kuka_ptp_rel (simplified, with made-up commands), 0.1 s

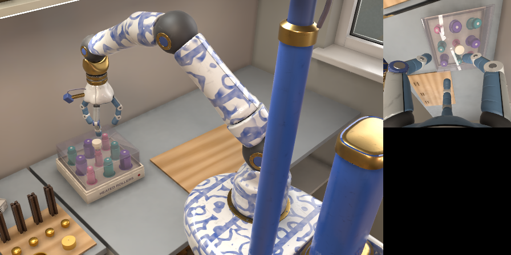R joints -20 39 -14 81 11 60 47, 589 112 1006, 1 2 -100, 73 -69 -1, 69, tips 0 -43 147, 37 21 146, -37 21 146. Torso joints 587. Base. Camera -381 695 1750, 58 -59 -56, -70 -71 2

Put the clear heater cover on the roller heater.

END
